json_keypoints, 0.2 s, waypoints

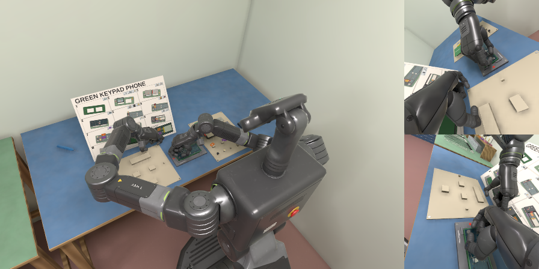R 434 51 18, -14 10 -99, 56 83 1, 4, tips 17 33 107, 18 61 108, 6 43 74, -10 41 66, -21 39 60. L 533 145 32, 0 0 -100, -9 100 0, 29, tips 16 -16 107, 16 -78 108, 6 -44 74, -10 -40 66, -22 -39 60. Base. Camera -212 437 1015, 53 -41 -74, -54 -84 9
{"right": {"points": [450.0, 38.9, 136.5, 426.9, 40.8, 18.2, 440.3, 60.8, 18.3], "thumb": [17.2, 32.8, 106.5], "index": [18.2, 60.7, 107.5], "middle": [6.2, 42.9, 74.4], "ring": [-9.6, 40.6, 65.9], "little": [-21.0, 38.8, 59.9]}, "left": {"points": [532.8, 145.2, 151.9, 530.5, 169.7, 31.9, 534.8, 120.4, 31.9], "thumb": [15.6, -16.3, 106.8], "index": [16.1, -77.9, 107.9], "middle": [6.2, -43.5, 73.8], "ring": [-10.0, -40.2, 66.0], "little": [-21.7, -39.2, 59.6]}, "base": [0.0, 0.0, 0.000]}

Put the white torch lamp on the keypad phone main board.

{"right": {"points": [450.0, 41.6, 128.5, 426.9, 42.6, 10.2, 440.0, 62.1, 10.1], "thumb": [17.2, 32.5, 106.7], "index": [18.2, 59.8, 107.4], "middle": [6.1, 43.1, 74.6], "ring": [-9.6, 40.7, 65.2], "little": [-20.7, 38.7, 59.9]}, "left": {"points": [532.8, 145.0, 151.9, 530.5, 169.8, 31.9, 534.8, 120.2, 31.9], "thumb": [15.4, -16.9, 106.6], "index": [15.7, -77.4, 107.9], "middle": [6.3, -43.1, 73.6], "ring": [-10.0, -40.1, 66.1], "little": [-21.4, -38.8, 59.4]}, "base": [0.1, -0.2, 0.000]}
